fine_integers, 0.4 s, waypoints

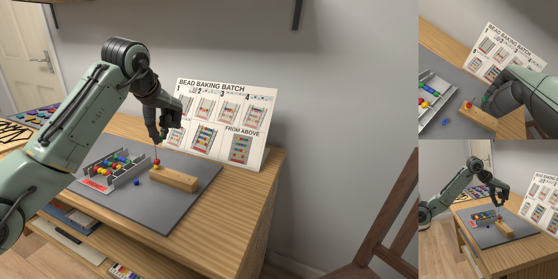R 596 -123 930, 1 9 -100, 99 -17 0, 3, tips 20 40 149, 21 71 151, 8 53 79, -14 50 71. Base. Camera 90 -430 1208, 85 27 -45, 30 -95 1
59570,-12306,93042,-23505,-19878,-1091,288,1962,3997,14874,2119,7068,15101,823,5323,7943,-1357,4964,7063,0,0,0

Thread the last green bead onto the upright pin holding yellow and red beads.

60361,-9899,92700,-23551,-19904,-1076,0,1954,4753,14703,2214,6317,14895,821,5326,7936,-1354,4947,7109,-12,1,0
